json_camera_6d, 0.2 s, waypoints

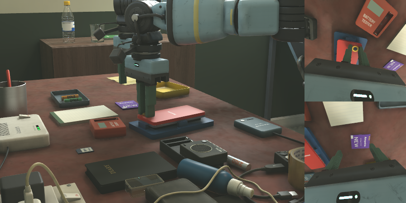R -56 -52 1082, 0 97 26, -55 -22 81, 84. L -13 20 915, 0 97 25, -55 -21 81, 19. Camera 300, 0 -97 -26
{"right": {"position": [-0.056, -0.052, 1.082], "rotation": [-0.838, 0.143, -0.526, -0.545, -0.218, 0.809], "gripper": 0.084}, "left": {"position": [-0.013, 0.020, 0.915], "rotation": [-0.832, 0.142, -0.536, -0.555, -0.206, 0.806], "gripper": 0.019}}

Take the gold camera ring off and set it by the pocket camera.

{"right": {"position": [-0.056, -0.051, 1.081], "rotation": [-0.838, 0.143, -0.526, -0.545, -0.218, 0.809], "gripper": 0.084}, "left": {"position": [-0.013, 0.020, 0.914], "rotation": [-0.831, 0.143, -0.537, -0.556, -0.206, 0.805], "gripper": 0.013}}
